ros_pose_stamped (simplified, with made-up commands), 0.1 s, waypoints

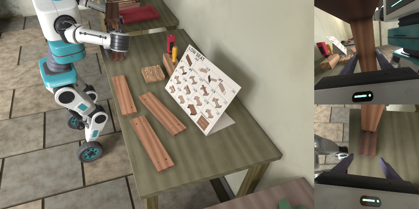R 326 -83 71, 18 50 -85, 95 -32 0, 101. L 370 68 166, -33 -94 -1, -94 33 0, 68. Base. Camera -66 -1475 998, 32 64 -70, 90 -44 0
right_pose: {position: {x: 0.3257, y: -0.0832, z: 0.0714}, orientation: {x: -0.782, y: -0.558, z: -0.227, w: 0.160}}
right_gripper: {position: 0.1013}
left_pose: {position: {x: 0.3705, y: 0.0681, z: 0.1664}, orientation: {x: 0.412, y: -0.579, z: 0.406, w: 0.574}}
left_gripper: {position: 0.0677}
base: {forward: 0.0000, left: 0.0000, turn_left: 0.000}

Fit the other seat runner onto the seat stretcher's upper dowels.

right_pose: {position: {x: 0.3249, y: -0.0840, z: 0.0707}, orientation: {x: -0.782, y: -0.559, z: -0.227, w: 0.160}}
left_pose: {position: {x: 0.3723, y: 0.0672, z: 0.1484}, orientation: {x: 0.411, y: -0.583, z: 0.408, w: 0.570}}
left_gripper: {position: 0.0540}
base: {forward: 0.0001, left: 0.0001, turn_left: 0.000}
